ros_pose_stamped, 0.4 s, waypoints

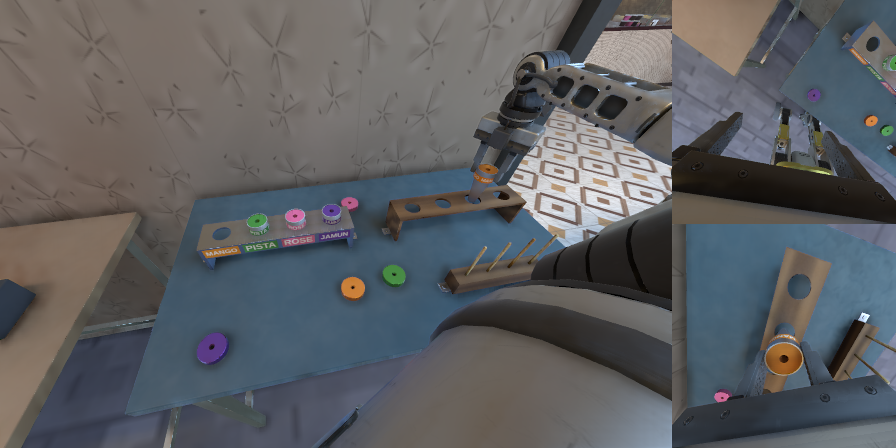R 300 -627 168, 0 0 -100, -99 -10 0, 45. L 357 188 351, 0 0 -100, 0 -100 0, 110. Base. Head -35 46. Camera 106 -46 494, 57 -40 -72, -57 -82 0
right_pose: {position: {x: 0.3002, y: -0.6272, z: 0.1678}, orientation: {x: -0.743, y: 0.669, z: -0.002, w: 0.001}}
right_gripper: {position: 0.0454}
left_pose: {position: {x: 0.3570, y: 0.1881, z: 0.3513}, orientation: {x: 1.000, y: 0.000, z: 0.000, w: 0.000}}
left_gripper: {position: 0.1100}
base: {forward: 0.0000, left: 0.0000, turn_left: 0.000}
head: {pan: -0.612, tilt: 0.801}

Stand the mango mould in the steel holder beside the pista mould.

right_pose: {position: {x: 0.3282, y: -0.5647, z: 0.1992}, orientation: {x: -0.743, y: 0.669, z: -0.001, w: 0.000}}
right_gripper: {position: 0.0354}
left_pose: {position: {x: 0.3572, y: 0.1878, z: 0.3513}, orientation: {x: 1.000, y: 0.000, z: 0.000, w: 0.000}}
base: {forward: -0.0001, left: 0.0000, turn_left: 0.000}
